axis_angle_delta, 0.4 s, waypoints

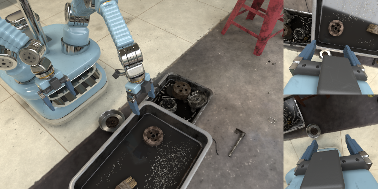R 405 -171 386, 29 0 -96, 0 -100 0, 94. L 673 30 392, 25 2 -97, 8 -100 0, 94. Camera 1022 -370 1090, -42 47 -77, 76 66 -1

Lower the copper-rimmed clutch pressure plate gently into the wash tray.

done
